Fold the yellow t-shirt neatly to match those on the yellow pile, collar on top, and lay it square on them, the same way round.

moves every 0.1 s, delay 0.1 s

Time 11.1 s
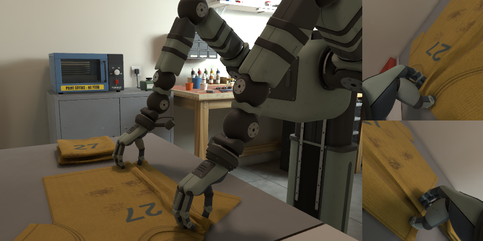C510 R460571464498600499414498449039t512512604i518563605m504562605r490557602e507458488 L505570385499600499586502552035t512486604i518438605m504439605r490444602e561461395

Rt501505500i500495500m500496500r500495500 Li500506500m500505500r500505500
Rt501505500i500494500m500496500r500495500 Lt500495500i500506500m500505500r500505500
Rt500505500i500494500m500496500r500495500 Li500506500m500505500r500505500
Rt500505500i500494499m500496500r500495500 Lt500495500i500506500m500505500r500505500
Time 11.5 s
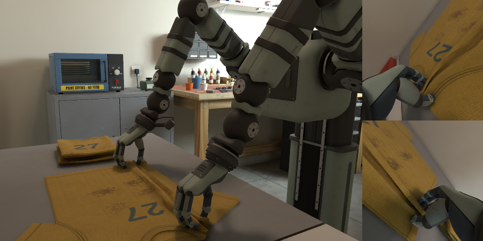C510 R460571464498600499414498449030t512515604i518558606m504557605r490550602e507458488 L505570385498600499586502552026t512483604i518443606m504445605r490450602e561461395

R502503501t500505500i500494499m500496500r500495500 Li500506499m500505500r500505500
Rt500505500i500495500m500496500r500495500 Lt500495500i500507499m500505500r500505500
Rt500505500i500496500m500496500r500494500 L502502501t500495500i500506500m500505500r500506500
Rt500506500i500496500m500496500r500494500 Lt500495500m500505500r500506500
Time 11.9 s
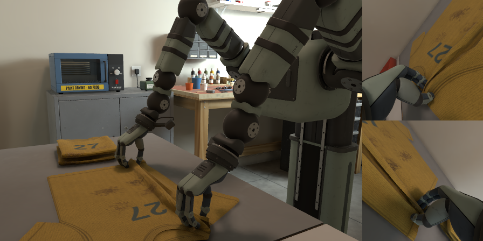C510 R461571464499600499414499449022t512518604i518553605m504553605r490545603e507458488 L505570385498600499586502552018t512480604i518449605m504450605r490455603e561461395

Rt500506500i500495500m500496500r500494499 L501503500t500494500i500505500m500505500
Rt501507500i500495500m500496500 Lt500494500i500506500m500505500r500503499
Rt501507500i500495500m500496500 Lt500493500i500506499m500505500
Rt500507500i500494500m500496501 Lt500493500i500507499m500505500
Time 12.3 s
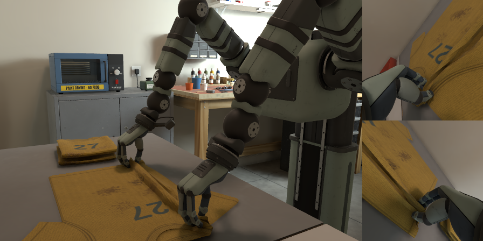C510 R461570464499600499414499449011t512524605i518547606m504548605r490538602e507458488 L505570385498600499586502552008t513476605i518455606m504456606r489461602e561461395

Rt500507499i500494499m500496500 L501503500t500497499i500506498m500506499
R501503500t500508499i500492498m500495500 Lt501484496i499509497m500504498
Rt500503500m500494500 Lt502472489i498514493m501508495
R501503501t500503499i499498499 Lt504463483i497518490m501509494
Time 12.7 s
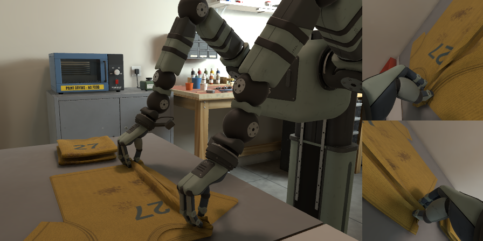C510 R460570464499600499414498450005t512526605i519544606m504544606r490538602e507458488 L505570385499600499586501552003t513476605i518459605m503459606r489461602e561461395

Rt501511497i499494498m500497498 L501502500
Rt502524492i498488495m500494496
Rt504534485i498483491m501491494 L501503500i497519490
Rt504536483i497481491
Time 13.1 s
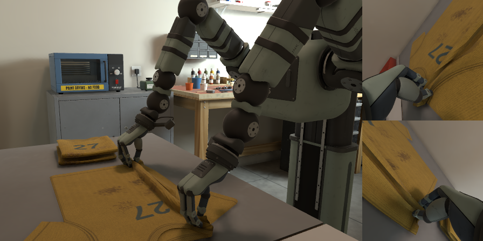C510 R460570464499600499414499449002t513527605i519542605m503541605r490538602e507458488 L505570385499600499586501552002t513473605i518458605m502459605r489460603e561461395

hold
hold
hold
Rm499490494
hold
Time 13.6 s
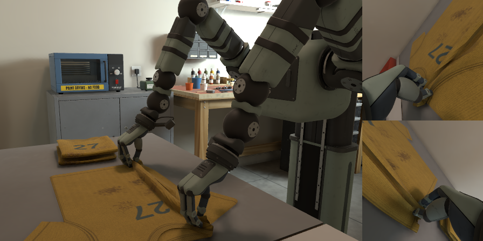C510 R460570464499600499414499450001t513528605i518542606m505542606r490538602e507458488 L505570385499600499586501551002t513473605i518458605m502459605r489460603e561461395

Ri497480490
Rt504534483m502490495
hold
hold
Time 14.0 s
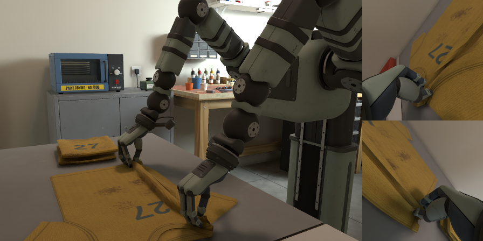C510 R460570464499600499414499450001t513529605i518542606m503541605r490538602e507458488 L505570385499600499586501551002t513473605i518458605m502459605r489460603e561461395

hold
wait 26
R502496501 L501496500
R502489501 L502488500
R502481501 L503481501i497520490
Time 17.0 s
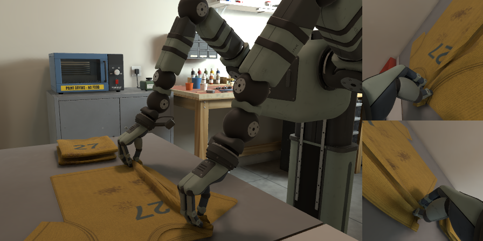C510 R461570464499600500414499450001t513528605i519542606m504541606r490538602e507457488 L505569385499600499586501551002t513473605i518458606m502459605r489460603e561460395

R503476502 L504476502
R503473503 L504472502500501500500m502510495
R503472503 L504472502m502511494
R502472502 L503472502
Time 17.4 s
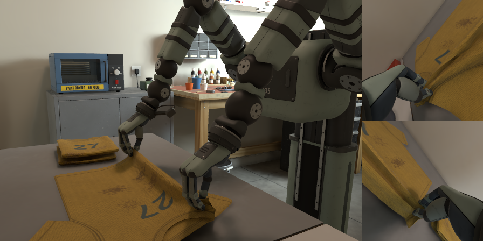C510 R461560464499600500414499449001t513529605i519542606m504541606r490538602e512450491 L507560385499600499586501551002t513473605i518458605m502459606r489460603e566453397

R502472502 L503472502
R502473502 L503473501499500500500
R503476502 L503476501
R502480502 L503480501
